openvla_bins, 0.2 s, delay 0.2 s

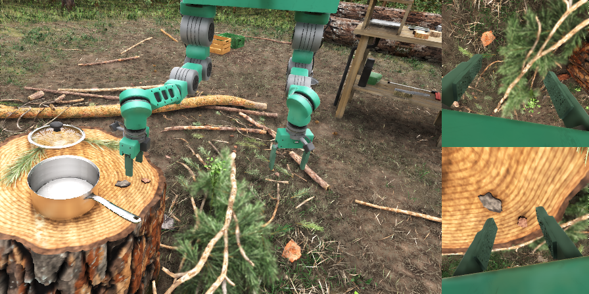R -289 67 949, -20 77 60, 20 -57 80, 63. L 234 65 1005, -7 83 55, -99 0 -13, 104. Camera 1252, 7 -83 -55

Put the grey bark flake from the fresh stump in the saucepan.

121 134 120 135 95 109 119 128 128 128 128 128 128 255
